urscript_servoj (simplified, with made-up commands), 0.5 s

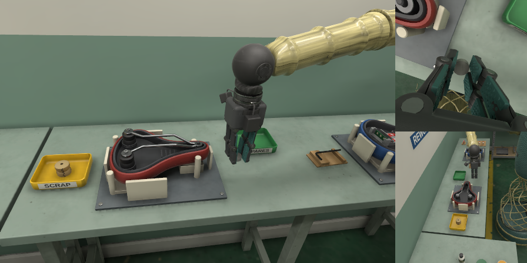R joints 98 21 80 116 94 80 95, 564 104 89, 0 1 -100, -2 -100 -1, 22. Torso joints 595. Camera 87 383 511, 78 -27 -56, -30 -95 5
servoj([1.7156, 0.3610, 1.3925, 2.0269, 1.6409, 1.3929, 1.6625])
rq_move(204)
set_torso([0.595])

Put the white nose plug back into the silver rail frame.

servoj([1.7582, 0.2376, 1.4412, 1.8580, 1.7274, 1.4310, 1.7464])
rq_move(255)
